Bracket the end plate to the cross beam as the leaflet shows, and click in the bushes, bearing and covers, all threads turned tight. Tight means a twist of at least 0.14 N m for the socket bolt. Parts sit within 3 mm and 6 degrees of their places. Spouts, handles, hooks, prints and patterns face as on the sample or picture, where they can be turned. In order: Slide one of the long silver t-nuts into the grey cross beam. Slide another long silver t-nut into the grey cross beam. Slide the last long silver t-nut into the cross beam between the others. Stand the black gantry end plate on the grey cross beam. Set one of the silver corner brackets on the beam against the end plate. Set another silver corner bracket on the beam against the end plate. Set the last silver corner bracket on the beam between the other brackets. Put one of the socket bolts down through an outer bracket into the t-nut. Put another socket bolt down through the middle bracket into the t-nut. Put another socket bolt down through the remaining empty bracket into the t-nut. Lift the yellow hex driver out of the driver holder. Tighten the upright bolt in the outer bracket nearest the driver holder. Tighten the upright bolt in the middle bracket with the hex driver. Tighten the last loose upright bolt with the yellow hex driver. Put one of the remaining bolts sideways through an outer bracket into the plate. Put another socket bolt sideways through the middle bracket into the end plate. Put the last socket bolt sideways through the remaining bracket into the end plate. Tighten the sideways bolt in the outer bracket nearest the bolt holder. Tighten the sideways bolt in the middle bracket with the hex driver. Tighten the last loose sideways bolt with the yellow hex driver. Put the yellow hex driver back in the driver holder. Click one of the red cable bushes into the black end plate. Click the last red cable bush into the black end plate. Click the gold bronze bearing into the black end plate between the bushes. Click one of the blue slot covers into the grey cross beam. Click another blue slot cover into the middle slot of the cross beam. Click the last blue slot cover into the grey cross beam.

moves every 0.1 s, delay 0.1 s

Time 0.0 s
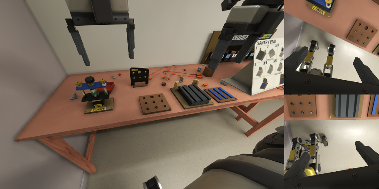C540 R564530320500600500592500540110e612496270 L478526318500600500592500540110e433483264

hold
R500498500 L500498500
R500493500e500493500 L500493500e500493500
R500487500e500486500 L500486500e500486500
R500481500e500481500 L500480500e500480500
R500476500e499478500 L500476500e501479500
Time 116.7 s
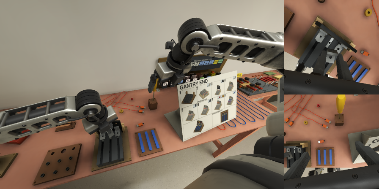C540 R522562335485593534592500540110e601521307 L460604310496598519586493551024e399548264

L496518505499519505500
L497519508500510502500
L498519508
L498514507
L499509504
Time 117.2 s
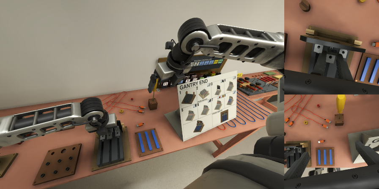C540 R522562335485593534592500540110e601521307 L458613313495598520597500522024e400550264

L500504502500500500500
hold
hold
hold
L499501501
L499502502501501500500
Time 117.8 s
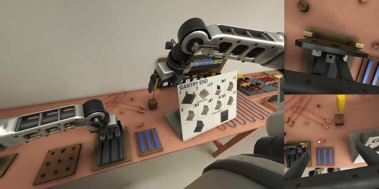C540 R522562335485593534592500540110e601521307 L458616314495598520597500522024e400551265

L499504502
L499504503
L499504503
L499502503
L499501503
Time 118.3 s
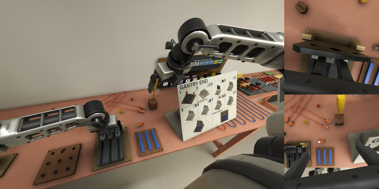C540 R522562335485593534592500540110e601521306 L457617315495598521598500522024e400551265

hold
L500500501
L500500500500500501503
hold
hold
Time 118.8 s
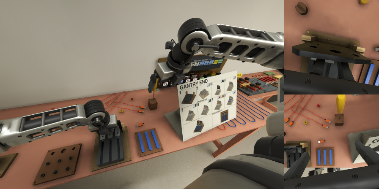C540 R522562335485593534592500540110e601521307 L457618316494598521598501522027e401552265

L500499500
L501497499
L501492498
L501488496
L501485494
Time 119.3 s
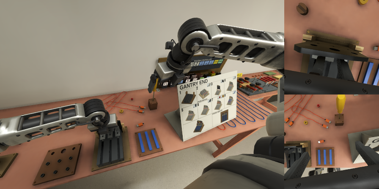C540 R522562335485593534592500540110e601521306 L457615315494598521598501522027e401551265

L501485493
L501487494
L501491496
hold
hold
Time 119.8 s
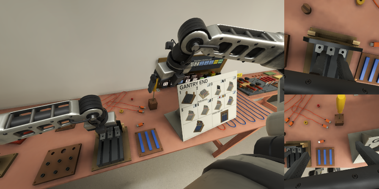C540 R522562335485593534592500540110e601521307 L458609312494598521598501522027e399547265

L500500500
hold
L499500499500501500497
L494501496
L487503492
L475505484
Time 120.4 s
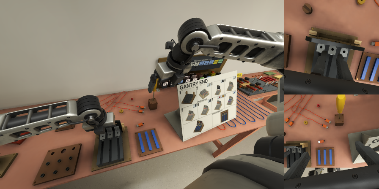C540 R522562335485593534592500540110e601521306 L456609311495598521598501521024e398547264

L464508477500499499500
L454510470
L448511466
L446511465
L445511465
